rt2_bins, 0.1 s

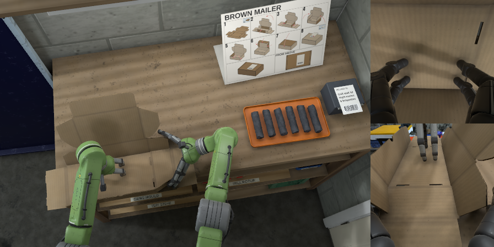R 586 -162 847, -3 88 -47, 100 3 0, 126, tips 18 -101 127, 18 102 129, -18 102 129, -18 -102 129. L 573 49 838, 7 -1 -100, -2 100 -1, 85, tips 18 51 147, 18 -51 147, -18 -50 147, -18 50 147. Base. Camera 180 -190 2204, 37 -5 -93, -15 -99 -1

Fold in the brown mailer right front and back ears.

0 127 129 129 128 128 128 0 128 128 128 128 125 130 128 124 130 128 132 131 128 128 128 128 128 128 112 128 128 128 128 128 128 128 128 128 128 128 128 128 128 128
